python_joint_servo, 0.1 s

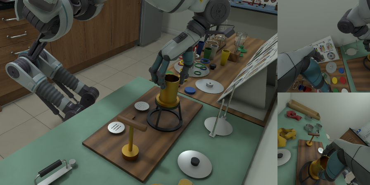R joints -5 148 23 87 128 -101 167, 709 -422 184, 0 0 -100, -83 -55 0, 51, tips 22 23 153, 34 93 155, 9 96 154. L joints 150 19 -81 103 79 -98 82, 683 -120 344, 0 0 -100, -100 0 0, 119, tips 22 14 152, 30 -130 154, 6 -130 154. Torso joints 271. Camera 740 -1087 556, -17 82 -55, 97 24 6
right.servo_j([-0.082, 2.578, 0.404, 1.521, 2.231, -1.768, 2.915])
right.gripper.move(0.051)
right.move_thumb(0.022, 0.023, 0.153)
right.move_index(0.034, 0.093, 0.155)
right.move_middle(0.009, 0.096, 0.154)
left.servo_j([2.619, 0.326, -1.406, 1.797, 1.371, -1.704, 1.439])
left.gripper.move(0.119)
left.move_thumb(0.022, 0.014, 0.152)
left.move_index(0.030, -0.130, 0.154)
left.move_middle(0.006, -0.130, 0.154)
torso.move(0.271)

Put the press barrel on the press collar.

right.servo_j([-0.087, 2.565, 0.424, 1.533, 2.201, -1.774, 2.893])
right.gripper.move(0.050)
right.move_thumb(0.021, 0.023, 0.153)
right.move_index(0.034, 0.094, 0.155)
right.move_middle(0.009, 0.097, 0.155)
left.servo_j([2.619, 0.326, -1.406, 1.795, 1.371, -1.704, 1.437])
